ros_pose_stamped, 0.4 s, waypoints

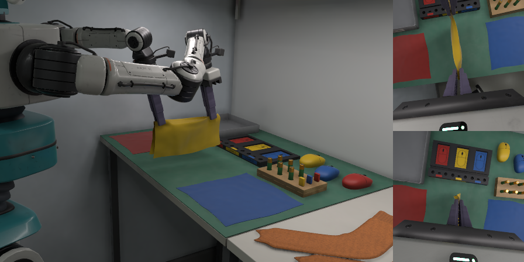R 658 -232 158, 23 -11 -97, -42 -91 0, 3. L 487 -147 159, 23 -11 -97, -43 -90 1, 8. Base. Camera -463 -916 474, 80 53 -27, 56 -83 2
right_pose: {position: {x: 0.6584, y: -0.2324, z: 0.1582}, orientation: {x: 0.968, y: -0.214, z: 0.126, w: 0.027}}
right_gripper: {position: 0.0031}
left_pose: {position: {x: 0.4870, y: -0.1469, z: 0.1593}, orientation: {x: 0.967, y: -0.218, z: 0.125, w: 0.031}}
left_gripper: {position: 0.0081}
base: {forward: 0.0000, left: 0.0000, turn_left: 0.000}

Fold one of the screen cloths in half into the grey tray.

right_pose: {position: {x: 0.6583, y: -0.2326, z: 0.1578}, orientation: {x: 0.968, y: -0.214, z: 0.126, w: 0.027}}
right_gripper: {position: 0.0060}
left_pose: {position: {x: 0.4871, y: -0.1468, z: 0.1589}, orientation: {x: 0.968, y: -0.215, z: 0.127, w: 0.028}}
left_gripper: {position: 0.0045}
base: {forward: 0.0237, left: 0.0000, turn_left: 0.000}
